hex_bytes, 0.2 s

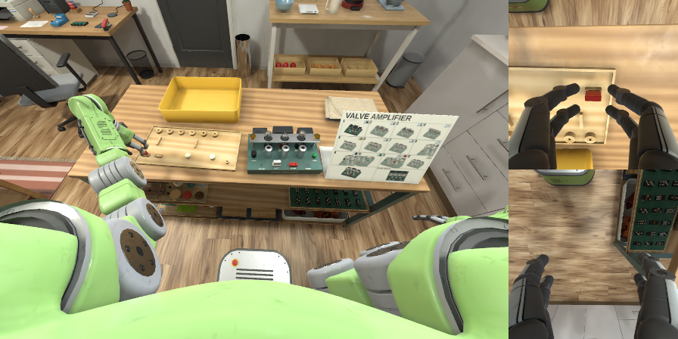R 601 611 92, 0 100 0, 1 0 100, 126, tips 18 -74 147, 18 74 147, -18 74 147, -18 -74 147. L -540 624 480, 1 100 8, -100 0 9, 41, tips 18 29 147, 18 -28 146, -18 -28 146, -18 28 146. Base. Camera 1479, 0 86 52, 100 0 0

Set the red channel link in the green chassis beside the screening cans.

8008008008008008000008008008008008008008008008008008008007FC80680A800800800AD9800800800800800800800800800800800800800800800
